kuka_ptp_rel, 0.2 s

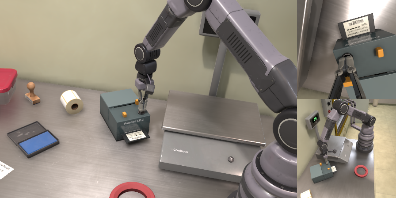R joints 5 54 93 0 33 15, 484 -38 1010, 0 0 -100, 34 94 0, 0. Camera -112 607 1614, 56 -63 -55, -71 -70 8

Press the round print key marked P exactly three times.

PTP_REL {A1 -0.09, A2 0.76, A3 -0.25, A4 0.00, A5 -0.51, A6 0.09}
GRIP(0.3)
